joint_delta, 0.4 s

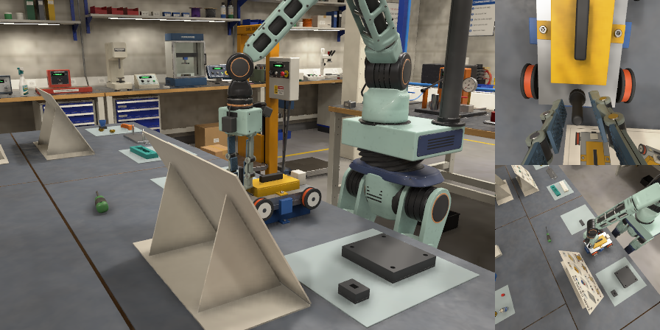R joints -21 40 -34 107 31 43 133, 506 -42 116, 0 0 -100, -30 95 0, 36. Torso joints 441. Base. Camera 1074 888 442, -52 -82 -26, -84 54 0

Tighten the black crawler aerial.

R511518515503514478484464 B500500500
